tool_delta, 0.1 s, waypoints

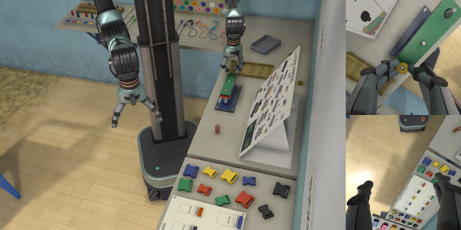R -177 780 830, 0 100 0, 98 0 19, 126, tips 0 -75 146, 12 74 147, -12 74 147. L 205 980 1344, 0 100 1, -96 0 -28, 17, tips 0 17 145, 12 -17 146, -12 -18 146. Base. Camera 1102, -5 68 73, 100 8 0

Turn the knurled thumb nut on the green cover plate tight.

R500500500500500500500i500500500m500500500 L501500500500501599484t500480491i500514494m500516494 B500499500
